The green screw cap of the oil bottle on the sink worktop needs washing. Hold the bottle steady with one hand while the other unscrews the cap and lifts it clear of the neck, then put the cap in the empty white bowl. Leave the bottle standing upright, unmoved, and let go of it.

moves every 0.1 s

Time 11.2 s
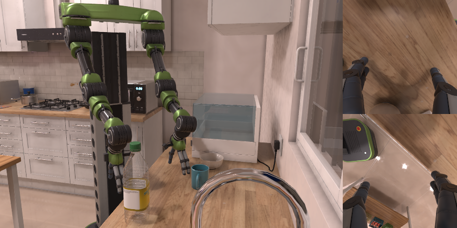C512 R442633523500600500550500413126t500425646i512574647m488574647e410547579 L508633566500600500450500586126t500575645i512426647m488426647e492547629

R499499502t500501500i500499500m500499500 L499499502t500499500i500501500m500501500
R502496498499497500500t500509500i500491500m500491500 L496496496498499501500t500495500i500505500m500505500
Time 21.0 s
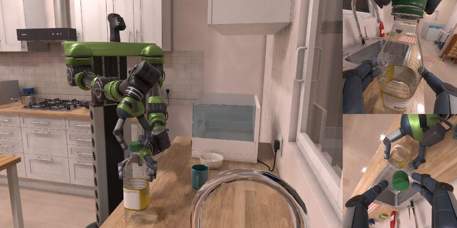C512 R470573469512597479587500549049t500466646i512533647m488533647e431539559 L471601470499526403400500501077t500548645i512454646m488453646e480576610

Lt500495500m500504500
Lt500483499i500512500m500512500
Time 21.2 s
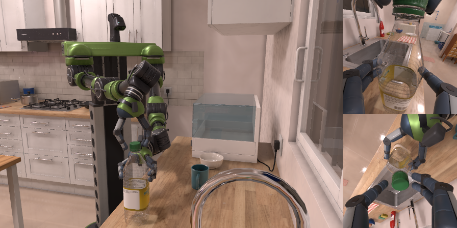C512 R470573469512597479587500549049t500466646i512533647m488533647e431539559 L471601470499526403400500501077t500548645i512455646m488454646e480576610

Lt500472495i500519498m500520498
Lt500470494i500522497m500523497
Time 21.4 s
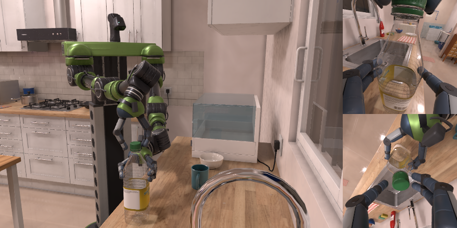C512 R470573469512597479587500549049t500466646i512533647m488533647e431539559 L471601470499526403400500501074t500546645i512455647m488454646e480576610

Lt500470494i500524497m500525497
Li500525497
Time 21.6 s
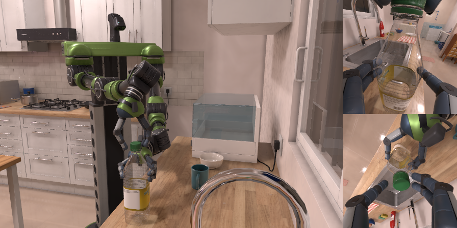C512 R470573469512597479587500549049t500466646i512533647m488533647e431539559 L471601470499526403400500501073t500545645i512455646m488454646e480576610

hold
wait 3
L500498504
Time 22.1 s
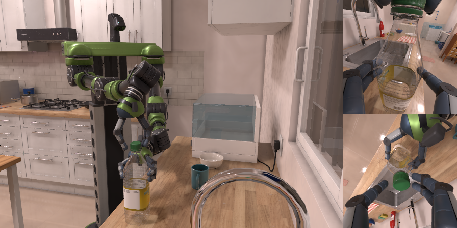C512 R470573469512597479587500549049t500466646i512533647m488533647e431539559 L471601470499526403400500501073t500545645i512455646m488454646e480576610

hold
hold
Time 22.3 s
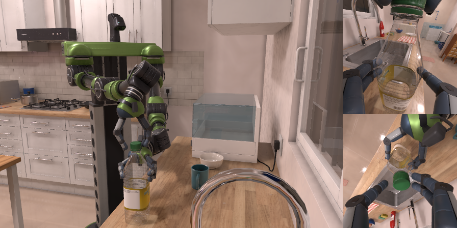C512 R470573469512597479587500549049t500466646i512533647m488533647e431539559 L471601470499526403400500501073t500545645i512455646m488454646e480576610

hold
R500498505i500499500m500499500
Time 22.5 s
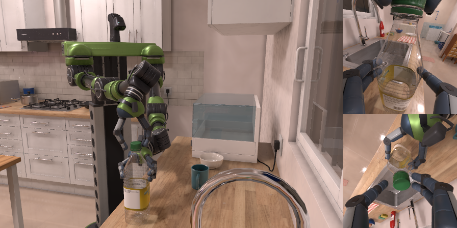C512 R470573469512597479587500549049t500466646i512533647m488533647e431539559 L471601470499526403400500501073t500545645i512455646m488454646e480576610

Rt500505499i500496499m500496499
Rt500503500i500496500m500496500
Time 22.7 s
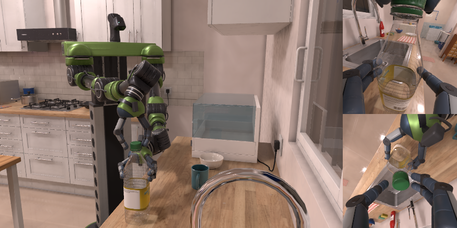C512 R471573469512597479587500549045t500468645i512531646m488531646e431539559 L471601470499526403400500501073t500545645i512455646m488454646e480576610

R500499504t500505500i500495500m500495500
Rt500504500i500495500m500495500
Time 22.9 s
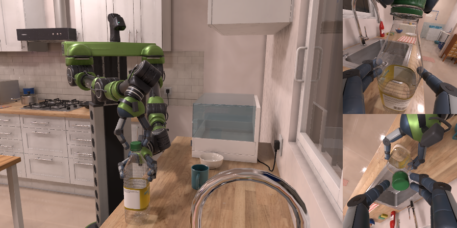C512 R471573469512597479587500549040t500471645i512528647m488528647e431539559 L471601470499526403400500501073t500545645i512455646m488454646e480576610

Rt500505500i500495500m500495500
Rt500505500i500495500m500495500
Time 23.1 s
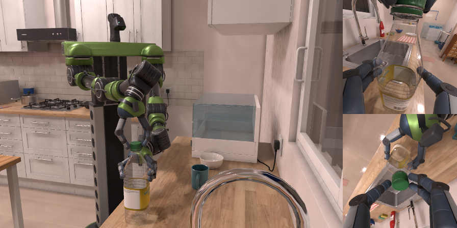C512 R471573469512597479587500549034t500474645i512525647m488525647e431539559 L471601470499526403400500501073t500545645i512455646m488454646e480576610

Rt500504500i500495500m500495500
Rt500499500i500495500m500495500
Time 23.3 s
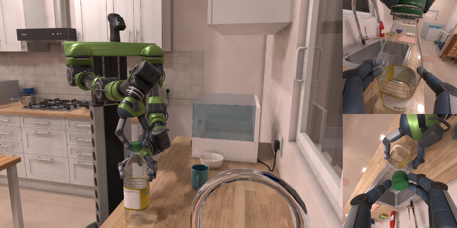C512 R471573469512597479587500549031t500475645i512524647m488523647e431539559 L471601470499526403400500501073t500545645i512455646m488454646e480576610

Rt500499500i500500499m500498500
Rt500511497i500493498m500493498
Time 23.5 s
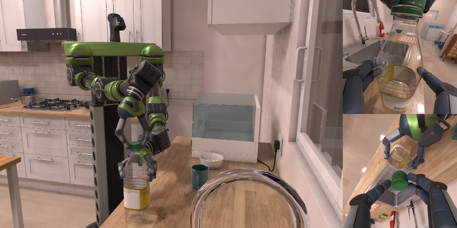C512 R471573469512597479587500549032t500474645i512523647m488522647e431539559 L471601470499526403400500501073t500545645i512455646m488454646e480576610

Rt500522492i500486495m500487495 L500498503499500500500
Rt500521492i500484495m500486495
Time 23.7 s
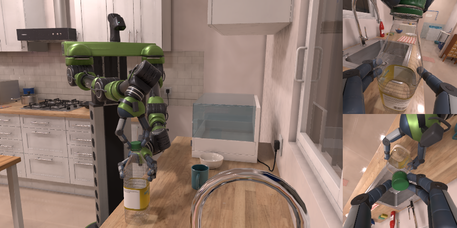C512 R471573469512597479587500549028t500477644i512523646m488521646e431539559 L471601470499526403400500501073t500545645i512455646m488454646e480576610

R499499503500498500500t500518493
R498498503500491500500t500517494
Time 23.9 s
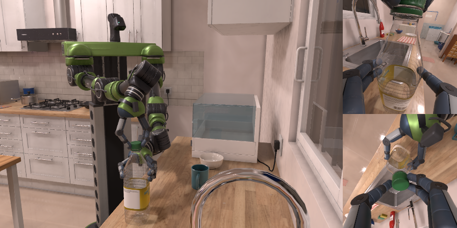C512 R471573469512597479587500550027t500477644i512523646m488521646e431539559 L471601470499525403400500501073t500545645i512455646m488454646e480576610

R498498503500481500500
R498499502500464500500
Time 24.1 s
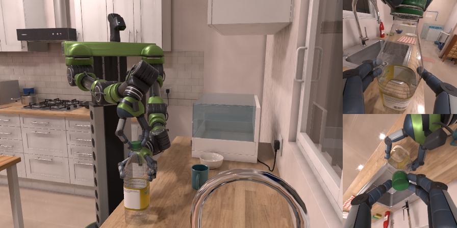C512 R471573470515597481580499560027t500478644i512523646m488521646e430543559 L471601470499525403400500501073t500545645i512455646m488454646e480576610

R498499501499449500500t500519493i500482495m500485495
R497498500499439500500t500522491i500480493m500483493
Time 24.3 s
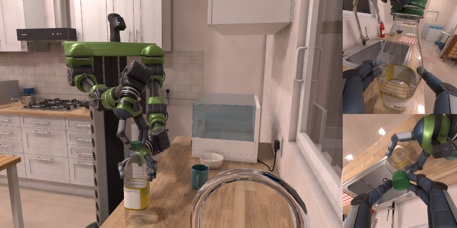C512 R471573470520597487558499581027t500478644i512524647m488521646e428550559 L471601470500525403400500500073t500545645i512455646m488454646e480577610

R497498500499434500500t500524491i500477492m500481493
R498498499499433500500
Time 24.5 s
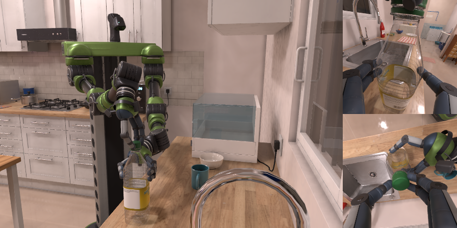C512 R471573470523597496523499597026t500478644i512523647m488521646e424555558 L470601470500525403400500500073t500545645i512455646m488454646e480577610

R499498498499436499500t500518493i500483494m500485495
R500498499499453499500t500506498i500494498m500495498
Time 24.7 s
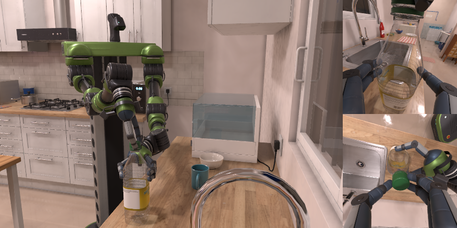C512 R470573469523597504487499599027t500478644i512523647m488521646e420555556 L470601470499525403400500501073t500545645i512455646m488454646e480576610

R499498500499473499500t500499500i500501500m500501500
Rt500498500i500502500m500502500
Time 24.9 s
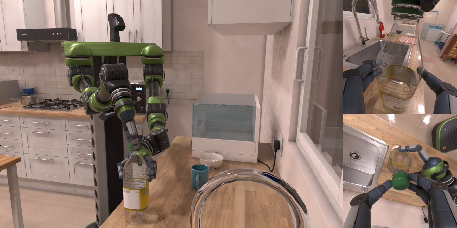C512 R470573469522597507473500596030t500476644i512525647m488522647e418553554 L471601470499525403400500501073t500545645i512455646m488454646e480576610

R499499503500500499500t500497500i500503500m500503500
R500499504500523499500t500497500i500504500m500504500
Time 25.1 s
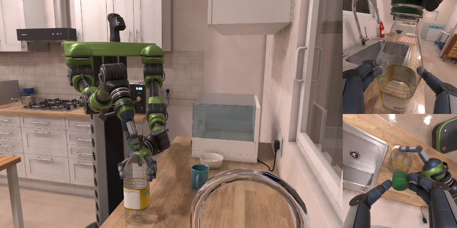C512 R470573469523597506474500597033t500474644i512526647m488524647e417553554 L471601470499525403400500501073t500545645i512455646m488454646e480576610

R500500505500548500500t500497500
R501499505500566500500
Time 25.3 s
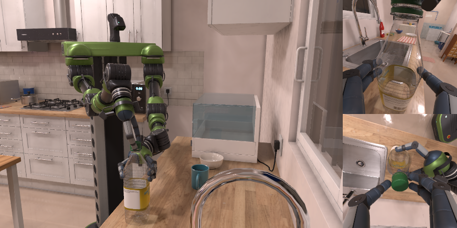C512 R470573469524597500504499600037t500473645i512528647m488526647e419555556 L471601470499525403400500501073t500545645i512455646m488454646e480576610

R501498504499572500500
R502498503499568500500m500502500
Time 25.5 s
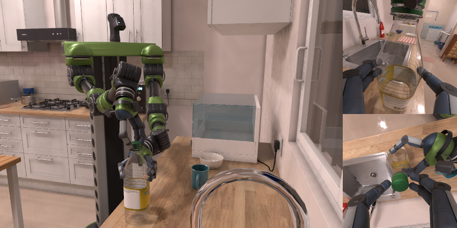C512 R470573470523597490544499590038t500472645i512529647m488527647e423555558 L471601470499525403400500501073t500545645i512455646m488454646e480576610

R502498503499562501500t500499501m500502500
R501498503499552501500t500503501i500495500m500495500
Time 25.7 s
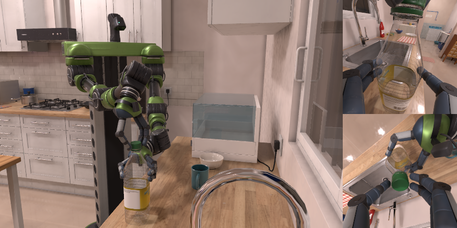C512 R471573469518597483573498568039t500472645i512529647m488528647e427550559 L471601470499525403400500501073t500545645i512455646m488454646e480576610

R499498503499536502500m500495500
R499498503499519501500t500504500i500495500m500495500
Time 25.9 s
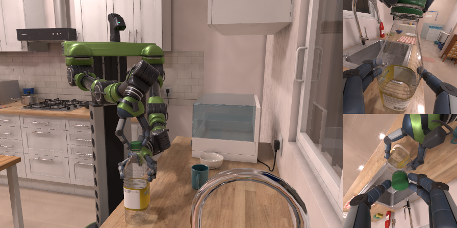C512 R471573469513597479585500552033t500474645i512525647m488524647e430543559 L471601470499525403400500501073t500545645i512455646m488454646e480576610

R498498503500508501500t500501500i500499500m500499500
R499499503500497500500t500507498i500494499m500494499
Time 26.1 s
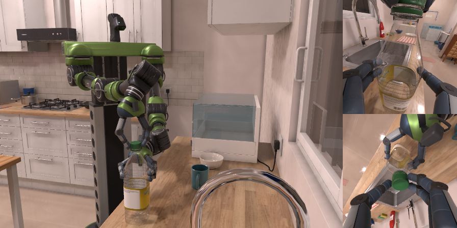C512 R471573469512597479587500549032t500475645i512524647m488523647e431540559 L471601470499525403400500501073t500545645i512455646m488454646e480576610

R498499503500480500500t500514496i500489497m500489497
R498499502500463500500t500517494i500486496m500487496
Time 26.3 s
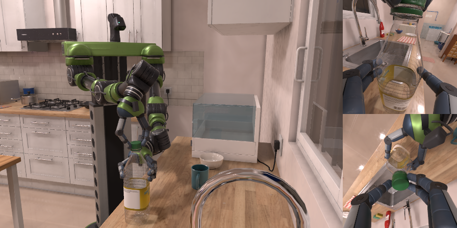C512 R471573469515597481580499560028t500477645i512523647m488521647e430542559 L471601470499525403400500501073t500545645i512455646m488454646e480576610

R498499501500448500500t500514495i500488496m500489496
R497498500500438500500t500513496
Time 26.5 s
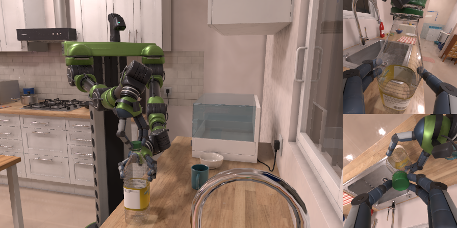C512 R471573469520597487558499581027t500478645i512523647m488521646e427550559 L471601470499525403400500501073t500545645i512455646m488454646e480576610

R498498500499430500500t500512497m500490497
R498498500499427500500t500511497i500489497
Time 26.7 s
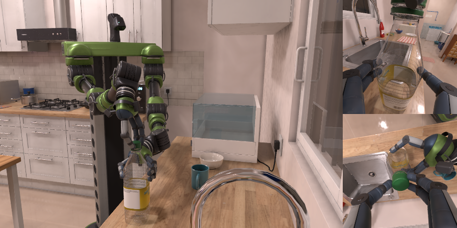C512 R471573470523597496520499598028t500477645i512523646m488521646e423555558 L471601470499525403400500501073t500545645i512455646m488454646e480577610

R499498499498436499500t500507498i500494498m500495498
R499498499499457499500t500501500i500499500m500499500
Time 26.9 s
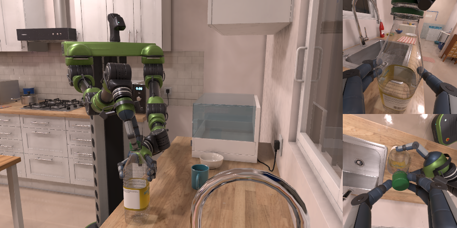C512 R470573469523597504483500599028t500477645i512523647m488522646e419554556 L471601470499525403400500501073t500545645i512455646m488454646e480576610

R500498500499478498500t500499500i500501500m500501500
Rt500498500i500503500m500503500
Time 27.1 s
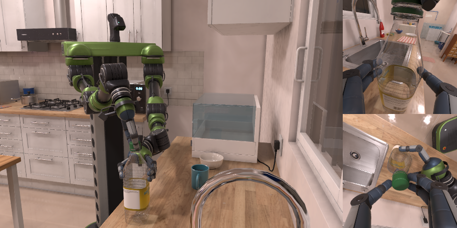C512 R470573469523597506472500596031t500475645i512524647m488523647e418553554 L471601470499525403400500501073t500545645i512455646m488454646e480576610

R500499503500509499500t500497500i500504500m500504500
R500499505500534500500t500497500i500504500m500504500
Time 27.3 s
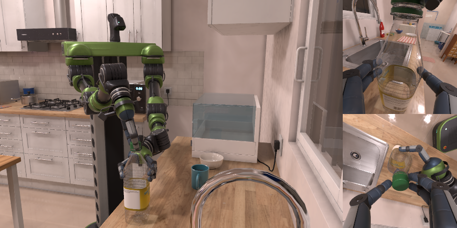C512 R470573469524597505478500598035t500474645i512527647m488525647e417553554 L471601470499525403400500501073t500545645i512455646m488454646e480576610

R500499506501556500500
R501499505500569500500t500498500m500503500
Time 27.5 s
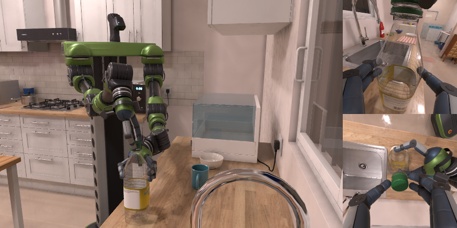C512 R470573470524597498512499599038t500472645i512528647m488527647e420556556 L471601470499525403400500501073t500545645i512455646m488454646e480576610

R501498504499571500500
R501498503499566501500t500498500
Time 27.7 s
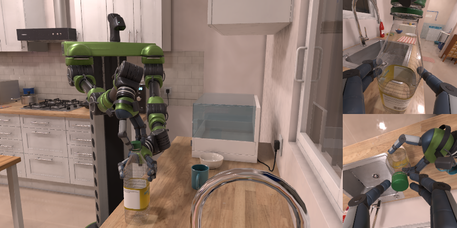C512 R470573470522597489551498586040t500471645i512529647m488528647e424555558 L471601470499525403400500501073t500545645i512455646m488454646e480576610

R501498503499560501500t500500501i500499500m500499500
R501498503499546502500t500504500i500495500m500495500
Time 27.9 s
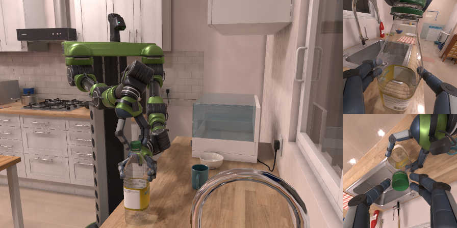C512 R471573469517597482577498564040t500471646i512528647m488528647e428548559 L471601470499525403400500501073t500545645i512455646m488454646e480576610

R500498503499528502500t500505500
R498498503499514501500t500506500i500495500m500495500
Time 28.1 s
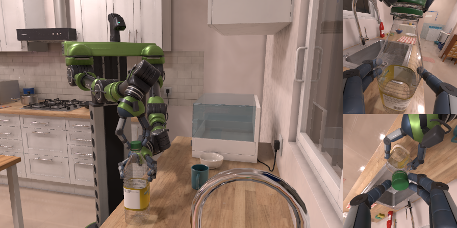C512 R471573469512597479586500551033t500475646i512525647m488524647e431541559 L471601470499525403400500501073t500545645i512455646m488454646e480576610

Rt500503499i500497499
R498499503500491500500t500510497i500492498m500493498
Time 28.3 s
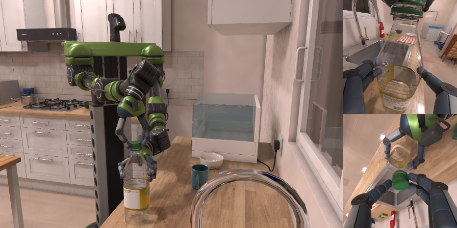C512 R471573469512597479587500549030t500476645i512524647m488523647e431540559 L471601470499525403400500501073t500545645i512455646m488454646e480576610

R499499502500472500500t500513496i500489497m500491497
R498499502500456500500t500511496i500490497m500493497
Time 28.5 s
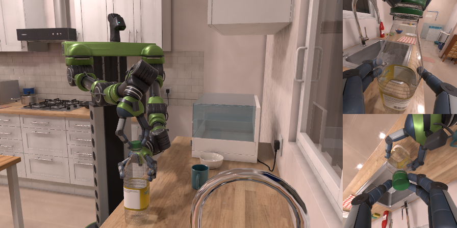C512 R471573469516597482577500564028t500477645i512524647m488522646e430544559 L471601470499525403400500501073t500545645i512455646m488454646e480576610

R498498501500443500500t500510497m500493498
R497498500500434500500t500509497
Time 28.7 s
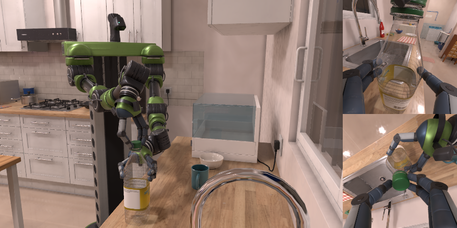C512 R471573470521597489551499586028t500478645i512524647m488522646e427552559 L471601470499525403400500501073t500545645i512455646m488454646e480577610

R498498500499429500500t500510497i500489497m500492498
R498498499499428500500t500509497i500490497m500493498
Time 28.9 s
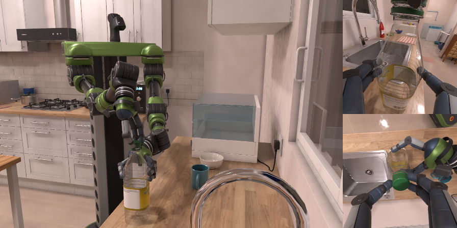C512 R471573470523597498512499599028t500478645i512524647m488522646e422555557 L471601470499525403400500501073t500545645i512455646m488454646e480577610

R499498499498444499500t500504499i500496499m500497499
R499498499499466498500t500499500i500501500m500501500
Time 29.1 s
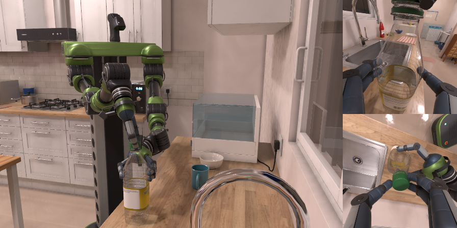C512 R470572469523597505479500598029t500477645i512524647m488522646e419554555 L470601470499525403400500501073t500545645i512455646m488454646e480576610

R500498501t500498500i500502500m500502500
R500498502500496499500t500497500i500503500m500503500
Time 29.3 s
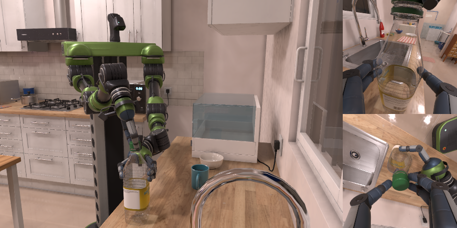C512 R470572469523597507472500596032t500475645i512525647m488524646e418553554 L471601470499525403400500501073t500545645i512455646m488454646e480576610

R500499504500518500500t500497500i500504500m500504500
R500499505500543500500
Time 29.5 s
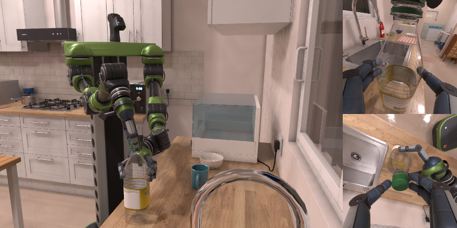C512 R470572469524597504482500598036t500473645i512528647m488526646e418553554 L471601470499525403400500501073t500545645i512455646m488454646e480576610

R501499505500563500500t500498500m500503500
R501498504500572500500t500498500
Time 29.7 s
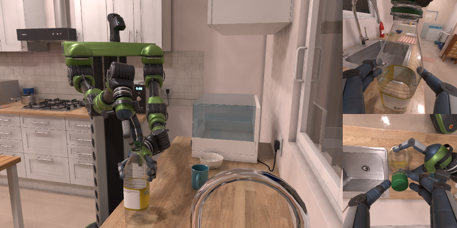C512 R470572470524597496520499598039t500472645i512529647m488528646e421556557 L471601470499525403400500501073t500545645i512455646m488454646e480576610

R501497504499570500500
R501497503499564501500
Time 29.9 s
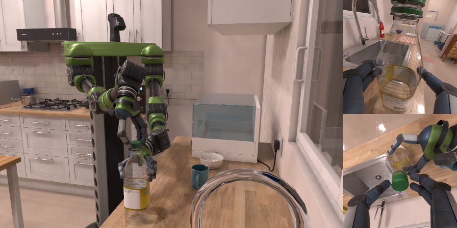C512 R471572470521597487557498582040t500471645i512529647m488528646e425553559 L471601470499525403400500501073t500545645i512455646m488454646e480576610

R501497503499555501500t500503500i500496500m500496500
R500498503499539502500t500504500i500495500
